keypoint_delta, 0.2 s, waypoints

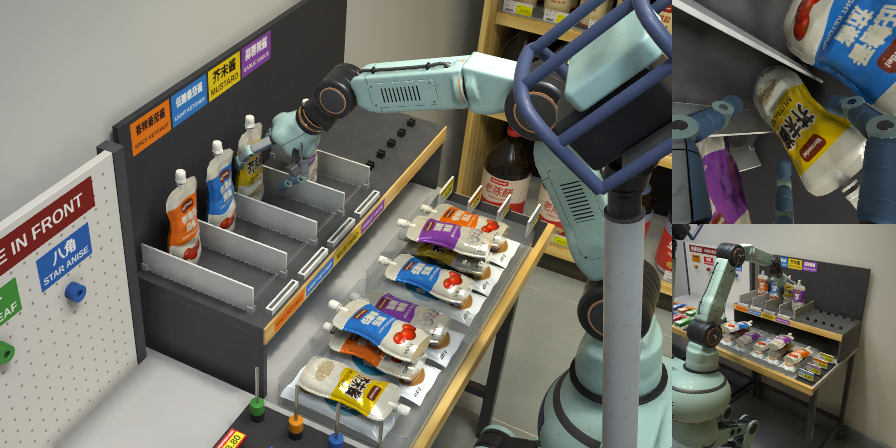R -94 941 1451, -54 79 28, -70 -61 36, 93, tips 0 -55 147, 47 27 147, -47 27 147. Base. Camera 1214, 3 60 80, 100 -4 0

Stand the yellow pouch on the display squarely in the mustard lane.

R491513504496497502503503500t500501500i499500500m499501500 B500500500
